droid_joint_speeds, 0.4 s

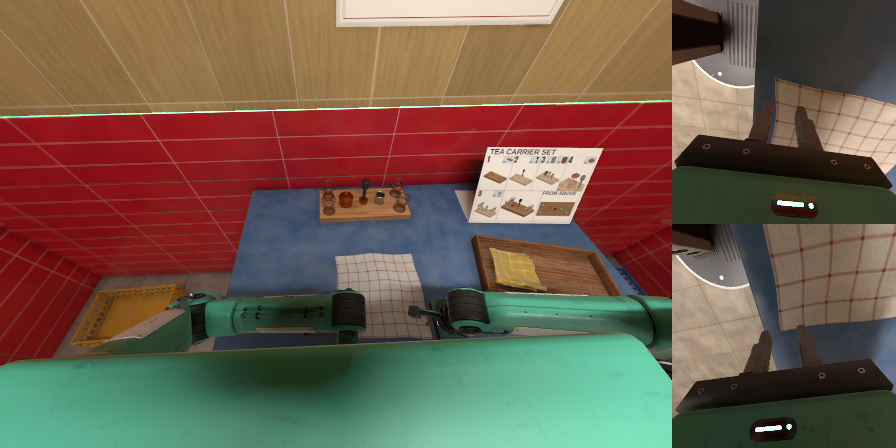R joints 39 69 -94 137 -142 71 -12, 257 -286 58, 0 0 -100, 100 -2 0, 34. L joints 32 14 -87 118 33 -103 4, 266 -39 58, 1 -1 -100, 100 -1 1, 30. Torso joints 829. Base. Camera 128 -5 752, 60 -2 -80, -4 -100 0

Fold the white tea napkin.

[-0.08, -0.11, -0.02, -0.18, -0.08, -0.09, -0.02, 0.73, -0.07, 0.05, -0.05, -0.16, -0.08, 0.22, -0.06, 0.73, 0.000, 0.000, 0.000, 0.000]
